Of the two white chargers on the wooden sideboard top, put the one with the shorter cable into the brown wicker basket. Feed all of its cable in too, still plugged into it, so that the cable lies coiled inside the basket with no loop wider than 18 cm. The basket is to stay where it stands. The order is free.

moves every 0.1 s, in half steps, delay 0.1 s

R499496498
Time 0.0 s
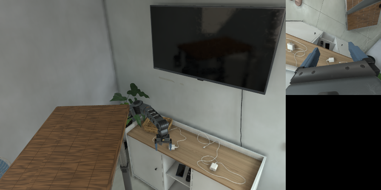C530 R514788536500600500400500507094e469739613

R499498503500496500500
R503500510500492500500
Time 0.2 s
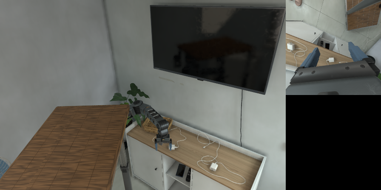C530 R514788536500600500400500507094e469739613

R508504521500486500500
R511508531500480500500
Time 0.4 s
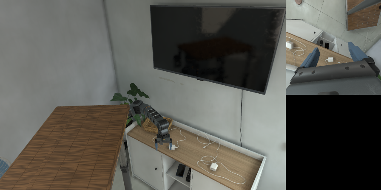C530 R514788537499600500400499503094e469739613

R514512540500474500500
R519514544502470499500
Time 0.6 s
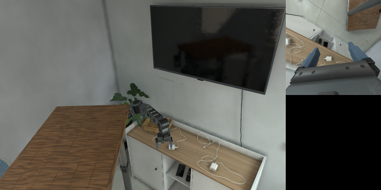C530 R516790541499600500400499494094e467740616

R521514548502468499500
R519514549500468500500
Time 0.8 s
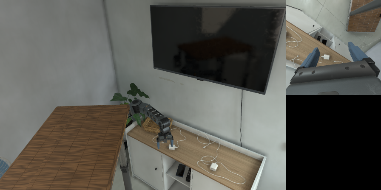C530 R518792547500600501402500483094e466740618

R518516550500466500500
R519518549500466500500
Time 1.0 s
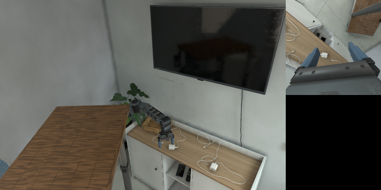C530 R520794552499600500404499471094e464741621

R520520551499468498500
R520520551501468497500
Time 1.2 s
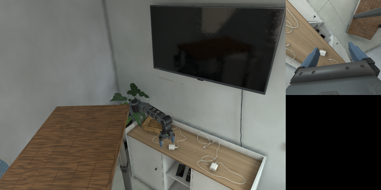C530 R523796558499600500409499459094e463742623

R519520549502468499500
R519520549500468500500
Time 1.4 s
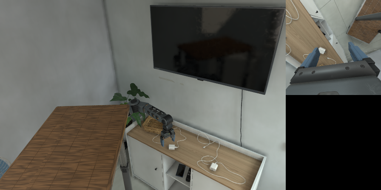C530 R525799563500600500415500448094e461743626

R520522551500466500500
R520522551500466500500
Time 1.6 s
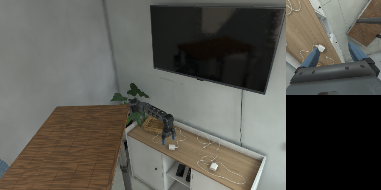C530 R527801569500600500422500438094e460745627

R519524549502468499500
R519524549502468499500
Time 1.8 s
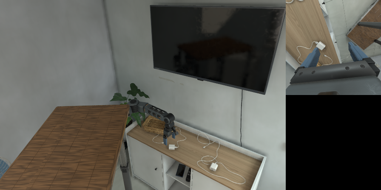C530 R530804574500600500430500428094e459746629

R519526549500468500500
R519526549500468500500
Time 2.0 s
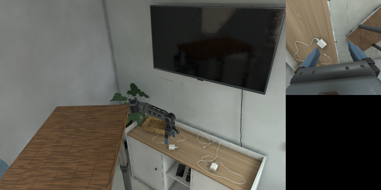C530 R532807580500600500439500420094e458747630

R519526549502468499500
R519528549502468499500
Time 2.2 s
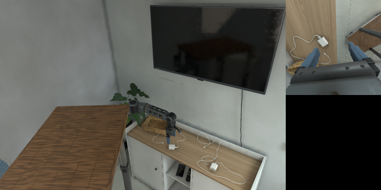C530 R534810585499600500450500414094e457749631

R519530552499466498500
R519530549499468498500
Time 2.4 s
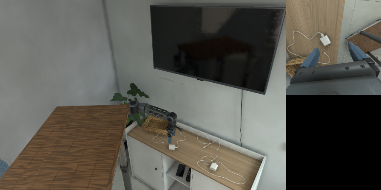C530 R537814591499600500461500408094e457751632

R517528546502470499500
R515524538502474499500
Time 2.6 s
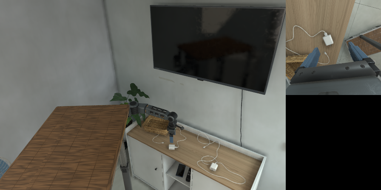C530 R539818596500600500472500404094e457753633

R510516529500480500500
R508512521500486500500
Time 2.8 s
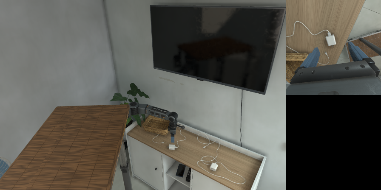C530 R541820600500600500481500402094e457755633

R504506511502492499500
hold
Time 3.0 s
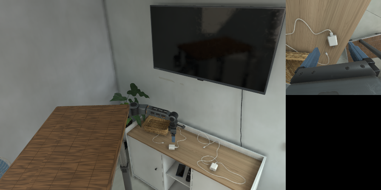C530 R541822602500600500485500401094e457756632

hold
hold
hold
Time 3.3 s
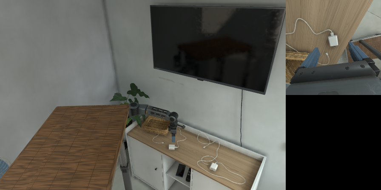C530 R542822603500600501486501401094e457756632

hold
R498492497
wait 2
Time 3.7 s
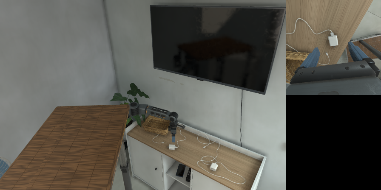C530 R542822603500600501486501401094e457756633

hold
R495510499500500500474
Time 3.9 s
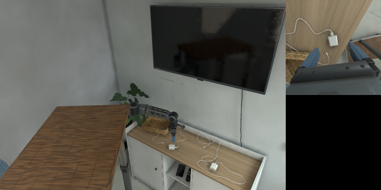C530 R542822602500600501486501401094e457756632

R490526499
R488546500
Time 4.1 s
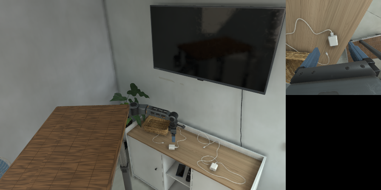C530 R541823602500600501486501401094e457756633

R487560501
R485568502500502500500
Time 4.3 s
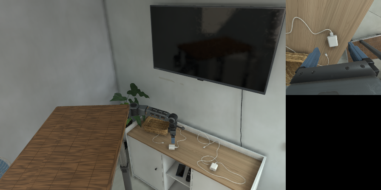C530 R540828603500600500486500401088e456759633

R485566502
R489556502e490542503
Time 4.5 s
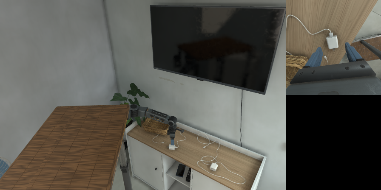C530 R539835603500600500485500401070e455763634

R493546500499500498500e492538502
R495540499e496530500
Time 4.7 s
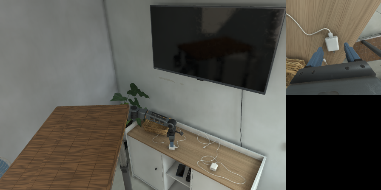C530 R538842603500600500485500401068e455767634

R496538500500500500500e502520496
R497530499e500518496
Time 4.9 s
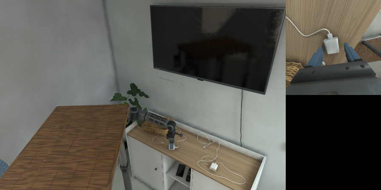C530 R537847603500600500485500401068e454771634

R499524498e498518497
R499512498e499510498
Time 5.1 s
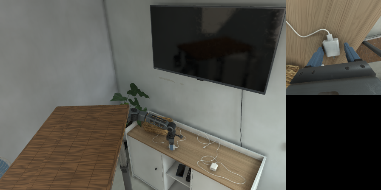C530 R537851603500600500485500401068e454773634

Re500502500
hold
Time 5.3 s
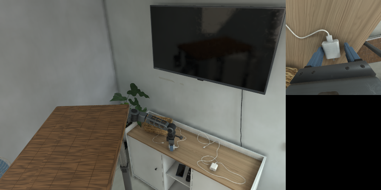C530 R537853603500600500485500401068e454774633

R499496498500500500460
R497496499500500500460
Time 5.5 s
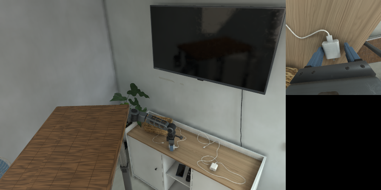C530 R537853603500600500485500401068e454774633

R497496499500500500460
R499496498500500500460
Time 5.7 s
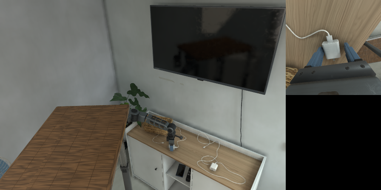C530 R537853603500600500485500401067e454774633

R499496498500500500460
R498496497500500500460
